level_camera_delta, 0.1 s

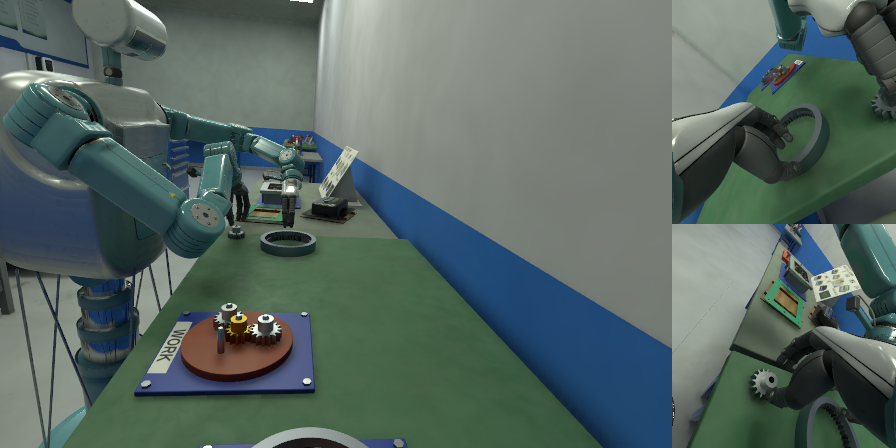R -278 293 1028, 0 100 0, 25 0 97, 40, tips 15 20 124, 23 75 125, 6 74 125. L -126 297 1044, 4 98 -21, -17 21 96, 31, tips 15 -23 124, 24 -70 126, 6 -70 125. Base. Camera 1231, 2 27 96, 100 -7 0

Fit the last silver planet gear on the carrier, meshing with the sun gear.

R500500500500500500501t500500500i500500500m500500500 L500500500500500500499t500500501i500500500m500500500 B500500500
